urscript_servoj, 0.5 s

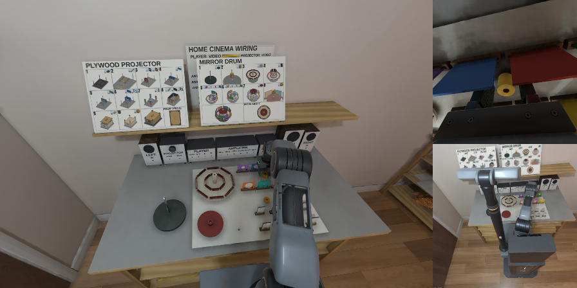R joints 17 59 68 0 52 -18, 611 -175 31, 1 -1 -100, 1 -100 1, 42. Torso joints 481. Base. Head -6 39. Camera 25 158 740, 77 -8 -63, -10 -100 0
servoj([0.3049, 1.0316, 1.1908, -0.0068, 0.9100, -0.3072])
rq_move(142)
set_torso([0.481])
set_base([0.000, 0.000, 0.0000])
set_head([-0.0996, 0.6817])

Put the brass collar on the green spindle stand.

servoj([0.3049, 1.0306, 1.1919, -0.0068, 0.9092, -0.3071])
rq_move(158)
set_base([0.000, 0.000, -0.0001])
